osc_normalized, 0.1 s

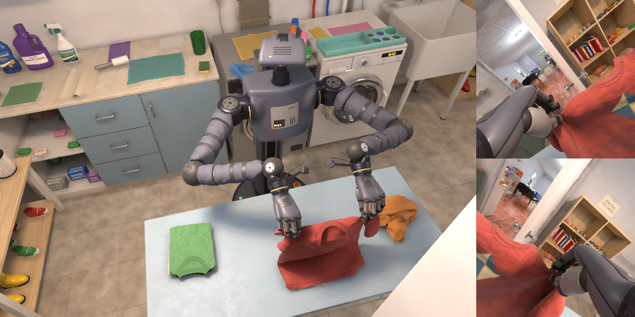R 639 -140 263, 41 2 -91, 91 4 41, 0, tips 15 44 122, 22 56 126, 4 55 125, -12 49 122, -27 51 109. L 641 107 264, 41 -3 -91, -91 6 -41, 0, tips 17 -44 122, 23 -57 126, 5 -55 125, -12 -50 122, -28 -52 109. Base. Camera 1116 -384 1237, -65 11 -75, 23 97 -6

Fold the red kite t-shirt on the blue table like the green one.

[-0.047, 0.002, -0.060, -0.002, 0.017, 0.019, 1.00, 0.000, 0.000, 0.000, 0.000, 0.000, 0.000, 0.000, 0.000, 0.000, 0.000, 0.000, 0.000, 0.000, 0.000, 0.000, -0.051, -0.004, -0.061, 0.012, 0.025, -0.004, 1.00, 0.000, 0.000, 0.000, 0.000, 0.000, 0.000, 0.000, 0.000, 0.000, 0.000, 0.000, 0.000, 0.000, 0.000, 0.000, 0.000, 0.000, 0.000]
